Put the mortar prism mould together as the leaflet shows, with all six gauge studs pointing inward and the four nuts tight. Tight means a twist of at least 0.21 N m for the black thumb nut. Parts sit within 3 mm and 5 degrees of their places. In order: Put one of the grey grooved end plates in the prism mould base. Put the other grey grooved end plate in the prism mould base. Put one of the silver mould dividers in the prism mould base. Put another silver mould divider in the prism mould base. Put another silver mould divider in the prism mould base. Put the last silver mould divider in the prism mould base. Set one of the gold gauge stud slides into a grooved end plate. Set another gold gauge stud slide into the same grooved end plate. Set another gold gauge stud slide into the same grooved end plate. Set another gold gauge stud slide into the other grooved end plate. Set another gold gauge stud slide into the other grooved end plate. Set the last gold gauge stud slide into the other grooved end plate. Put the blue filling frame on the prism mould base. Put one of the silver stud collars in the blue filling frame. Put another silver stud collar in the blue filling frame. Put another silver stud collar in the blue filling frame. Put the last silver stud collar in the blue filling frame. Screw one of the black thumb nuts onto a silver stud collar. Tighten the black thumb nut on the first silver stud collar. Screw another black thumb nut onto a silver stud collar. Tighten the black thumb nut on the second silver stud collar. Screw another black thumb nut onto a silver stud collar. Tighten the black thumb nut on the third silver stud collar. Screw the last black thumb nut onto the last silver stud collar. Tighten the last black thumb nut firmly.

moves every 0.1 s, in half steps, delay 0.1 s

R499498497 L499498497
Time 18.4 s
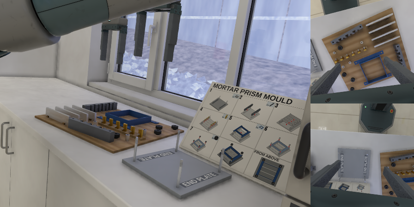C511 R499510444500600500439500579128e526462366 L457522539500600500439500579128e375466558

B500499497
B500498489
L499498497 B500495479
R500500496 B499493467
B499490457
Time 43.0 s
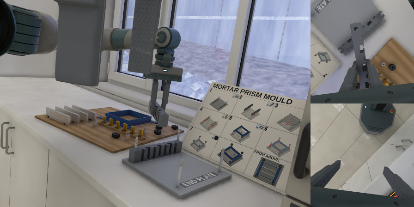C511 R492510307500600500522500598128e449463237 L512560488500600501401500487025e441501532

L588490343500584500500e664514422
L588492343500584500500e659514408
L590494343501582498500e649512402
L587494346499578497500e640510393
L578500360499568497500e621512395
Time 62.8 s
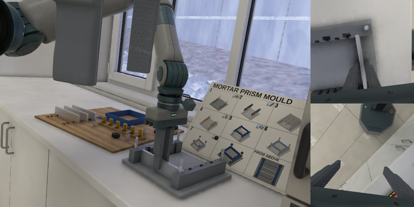C511 R492510307500600500522500598128e449462237 L515586438501600500426500432019e487456489

L497488501
L497470501
L497440503
L491410509
L475396530500498500500
L449398562500496500500
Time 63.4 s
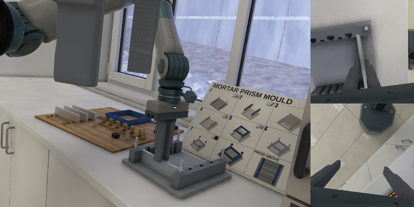C511 R492510307500600500522500598128e449462237 L515579439501600500426500432019e483452491

L426416589502496501505
L414440601502496501500
L409462601502496501500e367512593
L410476599e373484560
L408482599502496501500e372462533
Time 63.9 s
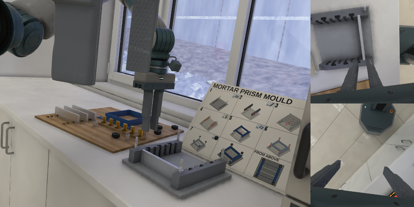C511 R492510307500600500522500598128e449462237 L502563454501600499428501431024e457450511

L404484603e367456520
L397486609504494502500e358460516
L391488617e351460508
L385492625503494503500e348458496
L380494630501494503500e347460484
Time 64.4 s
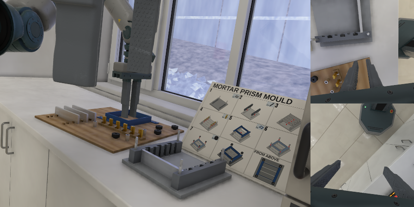C511 R492510307500600500522500598128e449463237 L484561475502600500430501429024e428443517

L375496632501494503500
L374496634502494501500
L372498635504494502500
L371500636504494502500
L369502636504494502500
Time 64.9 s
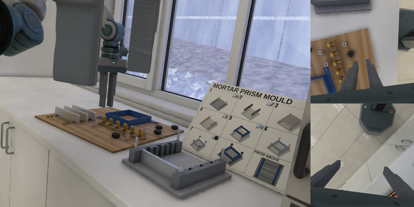C511 R492510307500600500522500598128e449463237 L460560501501600499432500426024e396437513

L369504636502494501500
L369508636502494501500
L368512633503494503500e413522479
L370522629503494503500e456502482
L371532626503494503500e479498488
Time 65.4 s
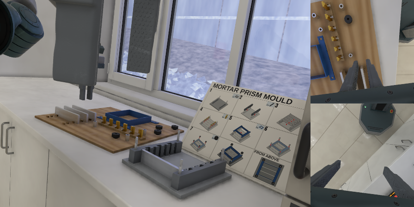C511 R492510307500600500522500598128e449463237 L436562527502600499435500424024e371441508

L388548609504494502500e491512505
L410564584
L440566554
L465558528504498502500
L482538511
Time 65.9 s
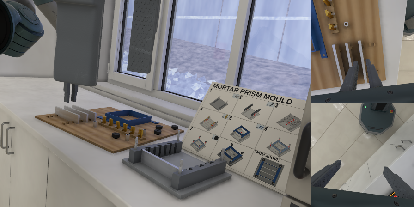C511 R492510307500600500522500598128e449463237 L416572546501600499438500422024e367446509

hold
hold
hold
hold
hold
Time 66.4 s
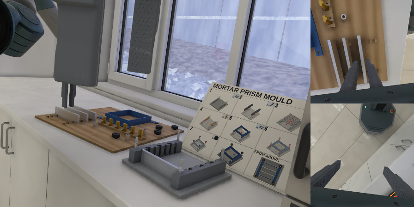C511 R492510307500600500522500598128e449463237 L414577548500600500438501421024e368448511

L496512500
L496526500
L496542498
L496550498
L498546499
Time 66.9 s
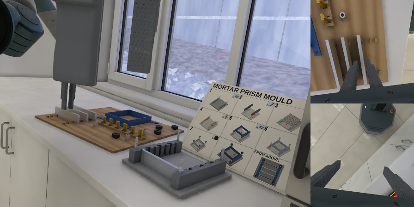C511 R492510307500600500522500598128e449463237 L414580548500600500438501421024e369449513

L496534498
L498518499500500500500
hold
hold
L499500497500500500476
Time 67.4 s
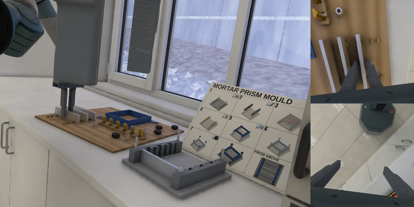C511 R492510307500600500522500598128e449463237 L414587548500600500438500421024e372453516

hold
hold
L498498499
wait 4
L498482499
L499460497
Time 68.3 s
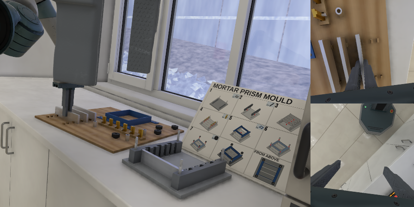C511 R492510307500600500522500598128e449463237 L414587548500600500438500421010e372453516

L510430489
L527408475500502500500
L562404447500504500500
L593418424500504500500
L617440404500506500500e571446489
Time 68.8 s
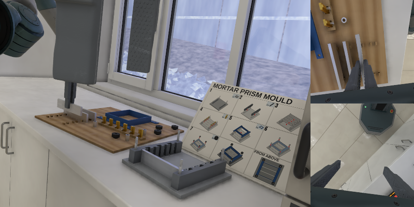C511 R492510307500600500522500598128e449463237 L417576545500600500438500422010e371445511

L629460397
L634472392499506497500
L634480390499506497500
L634484388499506497500
L636486387499506497500
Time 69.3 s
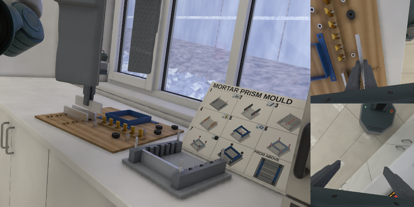C511 R492510308500600500522500598128e449463237 L443567526499600501435500424010e389435510

L636488387498506499500
L638490388
L637492389499506497500
L637494389499506497500
L638494388
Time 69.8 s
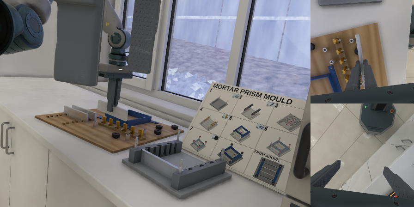C511 R492510307500600500522500598128e449462237 L470566504499600501432500427010e415435513

L638494388497506497500
L640494388e637546495
L639496390497506497500e643542480
L639496390e648532461
L638498388499506497500e650526444
